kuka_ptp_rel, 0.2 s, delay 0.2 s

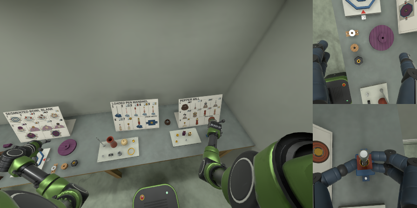R joints 35 11 67 -2 -27 131, 499 -606 125, -3 -61 -79, -100 -1 5, 17, tips 0 -18 129, 12 16 130, -12 16 130. L joints 56 15 89 36 -70 101, 449 677 269, 15 34 -93, 97 -23 8, 126, tips 0 75 145, 12 -74 147, -12 -74 147. Torso joints 836. Base. Camera 110 -11 1037, 63 -10 -77, -15 -99 0

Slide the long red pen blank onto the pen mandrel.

R: PTP_REL {A1 0.07, A2 0.28, A3 -1.06, A4 0.05, A5 0.79, A6 -0.08}
R: GRIP(2.2)
R: SET_thumb({thumb_x 0.0, thumb_y -5.2, thumb_z 2.3})
R: SET_index({index_x 0.0, index_y 4.8, index_z 2.0})
R: SET_middle({middle_x 0.0, middle_y 4.7, middle_z 1.9})
